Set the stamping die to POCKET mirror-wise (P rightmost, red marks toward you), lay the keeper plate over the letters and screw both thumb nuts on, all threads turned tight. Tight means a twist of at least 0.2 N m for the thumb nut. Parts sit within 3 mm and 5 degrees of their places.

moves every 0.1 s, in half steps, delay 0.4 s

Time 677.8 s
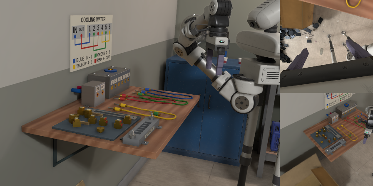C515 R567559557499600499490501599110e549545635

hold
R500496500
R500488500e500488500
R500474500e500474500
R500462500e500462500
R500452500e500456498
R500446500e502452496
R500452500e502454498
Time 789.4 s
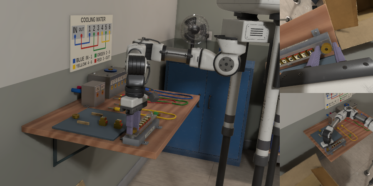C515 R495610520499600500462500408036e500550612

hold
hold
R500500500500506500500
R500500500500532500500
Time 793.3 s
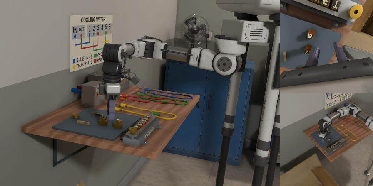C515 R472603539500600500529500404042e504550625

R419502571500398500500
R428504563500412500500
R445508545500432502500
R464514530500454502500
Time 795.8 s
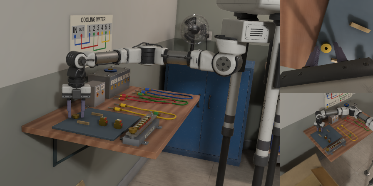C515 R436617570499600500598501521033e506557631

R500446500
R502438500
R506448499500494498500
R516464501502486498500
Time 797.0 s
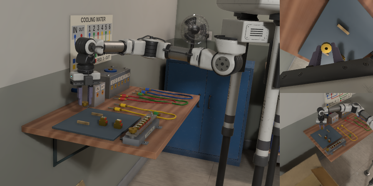C515 R447603570499600500584501555028e510550638

R622500501500386498500
R622500501500386498500
R620500501500390498500
R612500499500396498500
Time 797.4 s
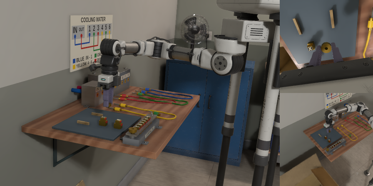C515 R471603571499600500522500597028e518552650

R593502500500412498500
R573504499500432498500
R549506498500456498500
R527506499500474500500
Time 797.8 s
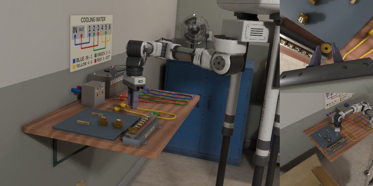C515 R495603571499600500446499584028e525554658

R510506500500488500500
R504504501
hold
hold
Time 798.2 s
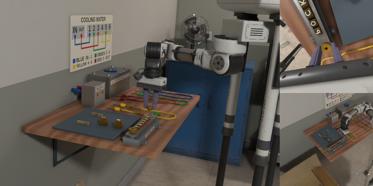C515 R511603571499600500412499548028e528555661

hold
R500502500
R500506500500502500500
R500508500
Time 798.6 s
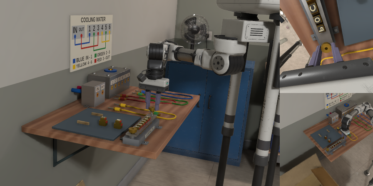C515 R513604571499600500410499543028e529556661

R500508500500502500500
R500508500
R500508500e500514500
R500508500e500512500
R500508500
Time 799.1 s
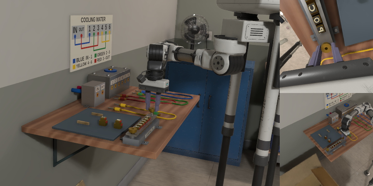C515 R513605571499600500410499544028e529556661

R500508500
R500508500
R500506500
R500500500
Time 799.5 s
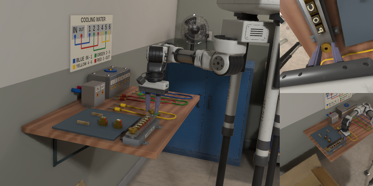C515 R512607572499600501410499544028e529558661

hold
hold
hold
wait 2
R500500498500544500500
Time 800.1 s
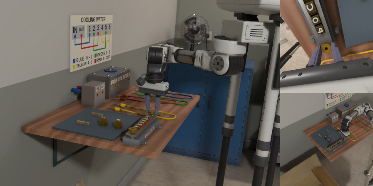C515 R512608572499600500410499544028e529559661

R500500498500588500500
R500500498500608500500
R500500498500610500500e500498500
R500500498500610502500
R500500500500610502500
R500500500500610500500
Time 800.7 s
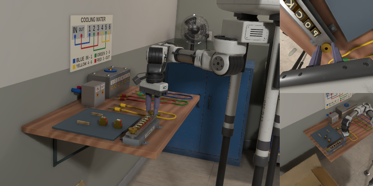C515 R512608572500600500433499575028e529558661

R500500500500612500500
R500500500500612500500e498496498
R500500500502610500500
R500500500502610500500
